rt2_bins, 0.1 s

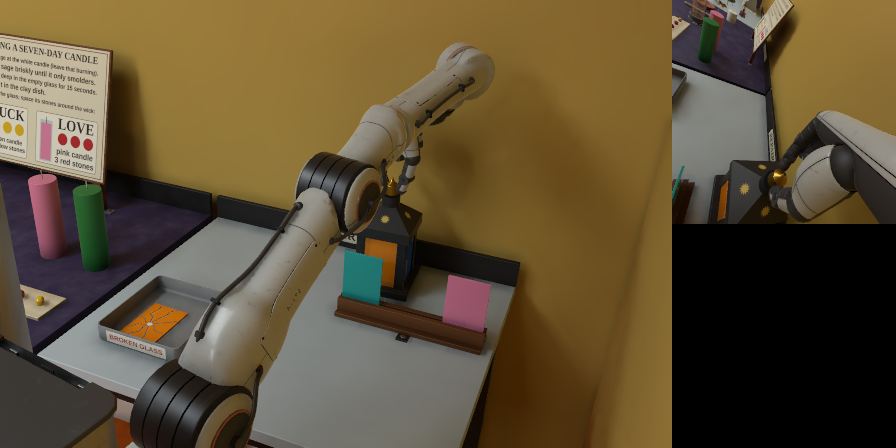R 789 101 1102, 0 0 -100, 34 94 0, 13, tips 19 43 176, 22 90 177, 9 64 89, -14 61 79, -32 60 72. Base. Camera -410 -451 1667, 77 44 -45, 51 -86 4

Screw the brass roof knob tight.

0 128 128 128 128 128 128 236 130 130 128 127 132 129 127 127 141 129 125 140 130 125 138 128 128 128
